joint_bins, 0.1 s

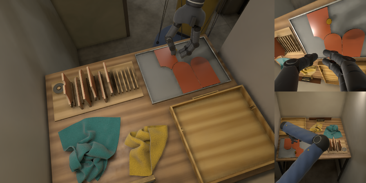R joints 118 6 -107 110 -70 -2 72, 714 157 142, 40 4 -92, -49 86 -17, 14, tips 0 -19 176, 15 18 178, -15 17 178. Torso joints 533. Base. Camera 1184 265 711, -36 -25 -90, -52 85 -3

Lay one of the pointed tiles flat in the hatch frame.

128 136 126 126 132 129 114 24 128 128 128 128 128 128 128 128 128 128 128 128 128
